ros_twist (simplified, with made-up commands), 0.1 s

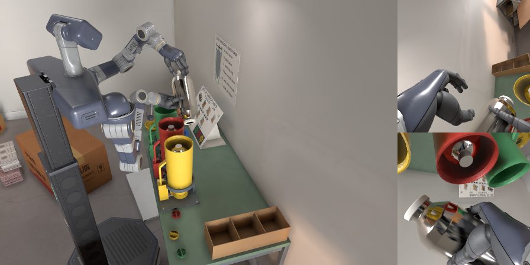R 507 -44 1109, 85 -51 10, 41 53 -74, 96, tips 15 -15 122, 21 103 125, 4 102 126, -13 102 122, -28 105 101. L 466 -69 1277, 30 -18 -94, -18 95 -24, 46, tips 15 -16 125, 24 -77 126, 7 -77 126, -10 -40 66, -21 -39 60. Base. Camera -240 -1033 1779, 54 62 -57, 76 -64 2

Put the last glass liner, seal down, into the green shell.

right_twist: {linear: {x: 0.009, y: 0.265, z: 0.046}, angular: {x: 0.88, y: -0.49, z: 0.24}}
right_gripper: {position: 0.087}
right_thumb: {thumb_x: 0.000, thumb_y: 0.000, thumb_z: 0.000}
right_index: {index_x: 0.000, index_y: 0.000, index_z: 0.000}
right_middle: {middle_x: 0.000, middle_y: 0.000, middle_z: 0.000}
right_ring: {ring_x: 0.000, ring_y: 0.000, ring_z: 0.000}
right_little: {little_x: 0.000, little_y: 0.000, little_z: 0.000}
left_twist: {linear: {x: 0.000, y: 0.000, z: 0.000}, angular: {x: 0.00, y: 0.00, z: 0.00}}
left_gripper: {position: 0.046}
left_thumb: {thumb_x: 0.000, thumb_y: 0.000, thumb_z: 0.000}
left_index: {index_x: 0.000, index_y: 0.000, index_z: 0.000}
left_middle: {middle_x: 0.000, middle_y: 0.000, middle_z: 0.000}
left_ring: {ring_x: 0.000, ring_y: 0.000, ring_z: 0.000}
left_little: {little_x: 0.000, little_y: 0.000, little_z: 0.000}
cmd_vel: {linear: {x: 0.000, y: 0.000}, angular: {z: 0.00}}
